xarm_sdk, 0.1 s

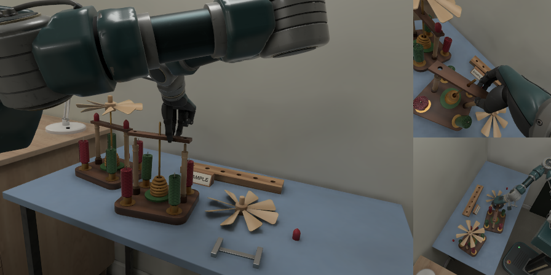R 462 -22 1018, -1 3 -100, 91 42 1, 21, tips 15 29 124, 23 66 125, 6 66 125, -10 42 56, -22 42 51. Base. Camera -104 -580 1248, 76 59 -28, 62 -78 6
arm.set_servo_cartesian([461.8, -21.9, 1018.0, 179.6, -1.9, 115.0])
arm.set_gripper_position(190)
arm.move_thumb(14.5, 29.4, 124.1)
arm.move_index(23.2, 65.7, 125.4)
arm.move_middle(5.8, 65.9, 124.9)
arm.move_ring(-9.9, 42.1, 56.3)
arm.move_little(-21.9, 42.3, 50.9)
base.move(0.0, 0.0, 0.0)

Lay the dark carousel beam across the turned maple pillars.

arm.set_servo_cartesian([462.2, -22.1, 1012.3, 179.6, -1.7, 115.1])
arm.set_gripper_position(60)
arm.move_thumb(17.8, 58.8, 112.6)
arm.move_index(21.2, 48.7, 119.4)
arm.move_middle(5.6, 51.5, 119.0)
arm.move_ring(-10.0, 42.6, 55.7)
arm.move_little(-21.6, 42.3, 50.8)
base.move(0.1, 0.0, 0.0)
